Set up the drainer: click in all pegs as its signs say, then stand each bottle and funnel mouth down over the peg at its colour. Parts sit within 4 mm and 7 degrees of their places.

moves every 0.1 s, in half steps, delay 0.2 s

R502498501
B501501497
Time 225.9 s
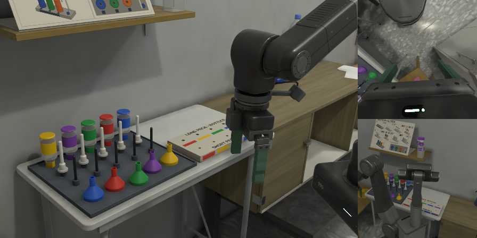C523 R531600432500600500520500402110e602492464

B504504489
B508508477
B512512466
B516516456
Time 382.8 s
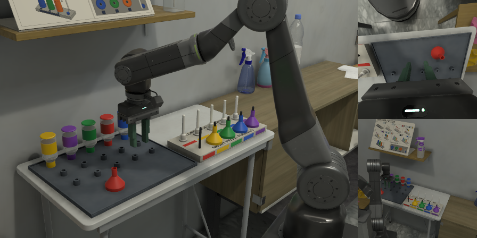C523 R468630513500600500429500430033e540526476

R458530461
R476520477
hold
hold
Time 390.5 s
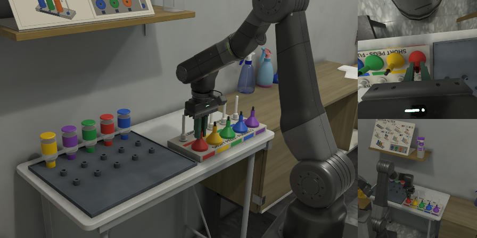C523 R516642554500600500427500431015e554524494

hold
hold
R503480497
R504446493503500503500
R497416489506498506500
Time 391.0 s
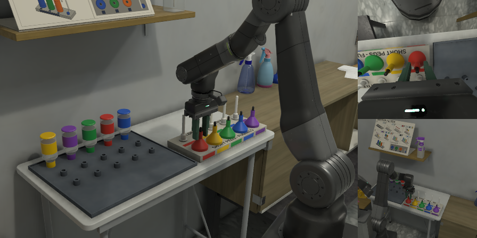C523 R516642554500600500427500431033e554524494

R484400484510498509500
R461404483511500510500
R434420482511500510500
R411450483511500510524
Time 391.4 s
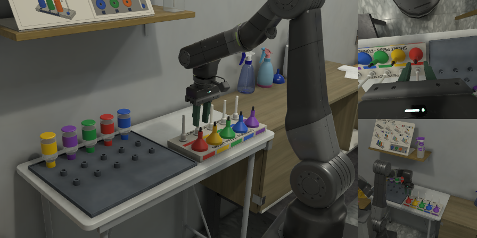C523 R515627552496600504428500431033e563520485

R396480485511500512500
R389502486511500512500
R386510488511498512500
R388512488511498512500
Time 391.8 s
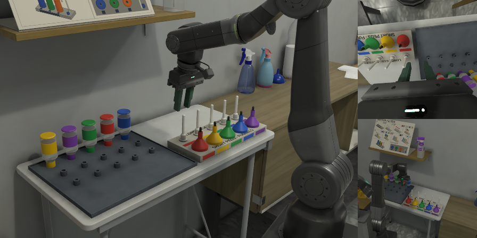C523 R497615549488598513428500431033e562519480

R388512488511500512500
R388514488511500512500
R389514486511498512500
R389512486513498513500
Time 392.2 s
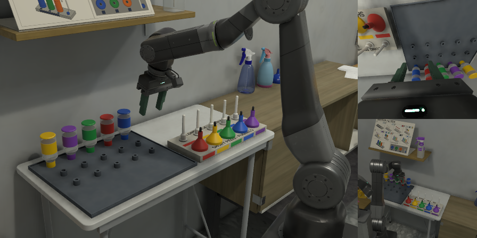C523 R473617547480596521428500431057e550523482

R388512488513500513500
R388512488511500512500
R388512488511500512500
R391512487511498512500
